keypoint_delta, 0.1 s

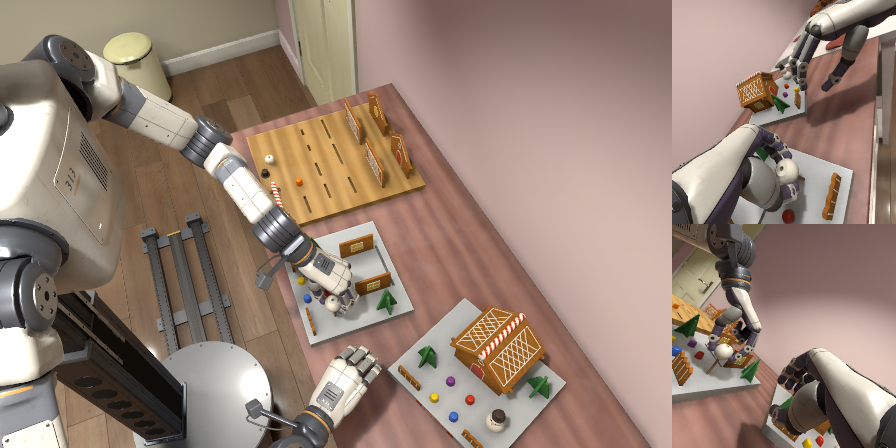R -33 959 360, 38 74 56, 43 -67 60, 30, tips 15 24 124, 21 69 126, 4 69 125, -12 70 122, -27 72 109. L -75 988 510, 3 100 -6, -93 4 37, 30, tips 15 -22 124, 24 -67 126, 6 -67 126, -10 -42 58, -22 -41 53. Base. Camera 1070, -6 81 59, 100 7 0

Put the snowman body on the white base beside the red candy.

R500500500498503497502497503t500499500i500499500r500501500l500500500 L500521500513499494486501505t500492499i499503499m500504499r500500500l500500500 B500500500
